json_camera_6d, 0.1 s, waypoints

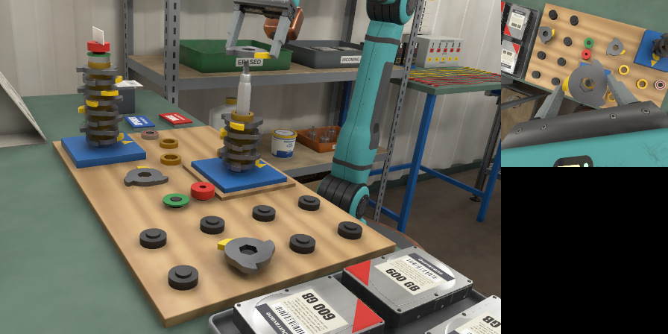R 4 -220 860, -28 96 -4, -88 -24 41, 81. Camera 1255, 8 -92 -38
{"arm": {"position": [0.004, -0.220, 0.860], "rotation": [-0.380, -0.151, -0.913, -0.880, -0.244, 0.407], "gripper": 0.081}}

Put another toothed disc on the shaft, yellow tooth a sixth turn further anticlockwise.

{"arm": {"position": [0.000, -0.198, 0.869], "rotation": [-0.383, -0.152, -0.911, -0.881, -0.237, 0.409], "gripper": 0.066}}
